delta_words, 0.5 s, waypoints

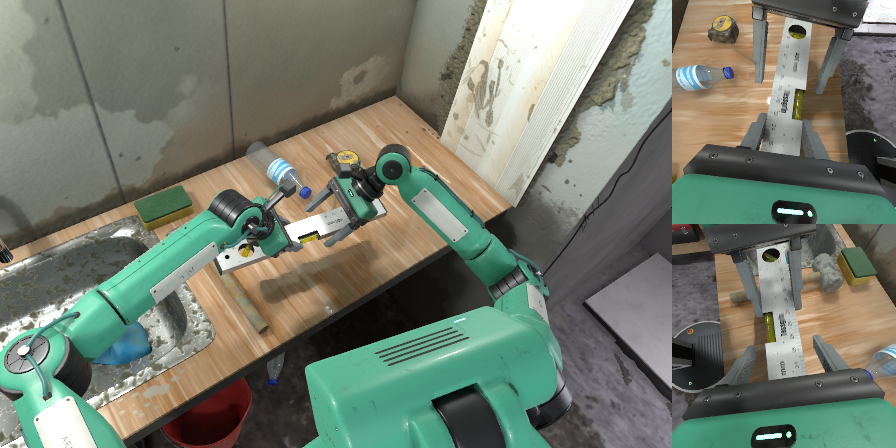R 59 893 703, -65 73 -23, -48 -16 86, 83. L -4 891 667, 47 78 40, 48 15 -86, 50. Camera 1925, 8 78 62, 99 -10 0

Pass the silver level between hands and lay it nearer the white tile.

R left 3 down 6 tipaway 0 close 43 L right 0 tipaway 0 close 10
